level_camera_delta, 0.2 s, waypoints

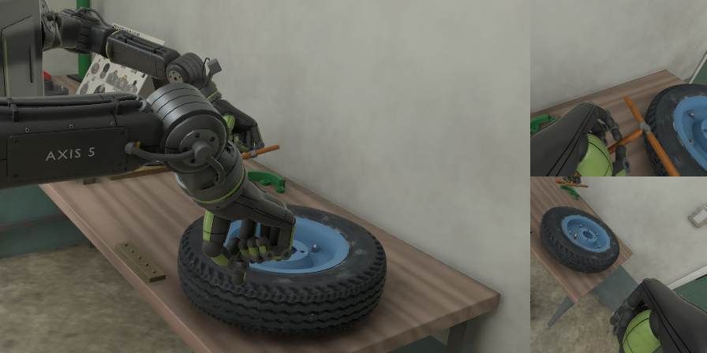R -4 363 658, 1 100 0, 65 0 76, 0, tips 21 44 81, 18 48 125, 6 44 75, -10 40 66, -22 39 60. L -16 446 1300, 16 83 -53, -89 -11 -44, 2, tips 19 -34 107, 20 -55 108, 7 -45 63, -10 -43 56, -22 -41 51. Base. Camera 607, 2 34 94, 100 -7 0

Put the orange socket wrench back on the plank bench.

R499500500500500500500t500500500i500500500m500500501r500500500l500500501 L498559513521507516499t501494497i500506496m500500500r500500500l501501501 B501500500
